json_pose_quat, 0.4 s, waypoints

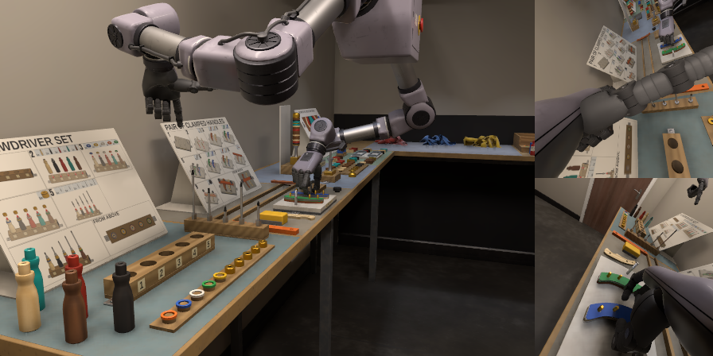R 230 -204 882, -1 -1 -100, 28 96 -1, 17, tips 15 23 109, 23 68 110, 5 43 69, -11 41 62, -27 39 55. L 390 329 1122, -9 15 -99, -49 85 17, 76, tips 122 -1 32, 30 -143 97, 5 -40 64, -11 -38 59, -27 -36 55. Base. Camera -178 1192 1196, 36 -91 -18, -93 -37 0
{"right": {"position": [0.230, -0.204, 0.882], "rotation": [0.007, -0.140, -0.990, 0.004], "gripper": 0.017, "thumb": [0.015, 0.023, 0.109], "index": [0.023, 0.068, 0.110], "middle": [0.005, 0.043, 0.069], "ring": [-0.011, 0.041, 0.062], "little": [-0.027, 0.039, 0.055]}, "left": {"position": [0.390, 0.329, 1.122], "rotation": [0.024, 0.257, -0.963, -0.083], "gripper": 0.076, "thumb": [0.122, -0.001, 0.032], "index": [0.030, -0.143, 0.097], "middle": [0.005, -0.040, 0.064], "ring": [-0.011, -0.038, 0.059], "little": [-0.027, -0.036, 0.055]}, "base": [0.000, 0.000, 0.000]}

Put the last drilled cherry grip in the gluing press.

{"right": {"position": [0.234, -0.209, 0.913], "gripper": 0.018, "thumb": [0.015, 0.023, 0.108], "index": [0.023, 0.069, 0.109], "middle": [0.005, 0.043, 0.074], "ring": [-0.011, 0.040, 0.066], "little": [-0.027, 0.038, 0.059]}, "left": {"index": [0.031, -0.143, 0.097], "ring": [-0.011, -0.037, 0.059], "little": [-0.027, -0.035, 0.055]}}
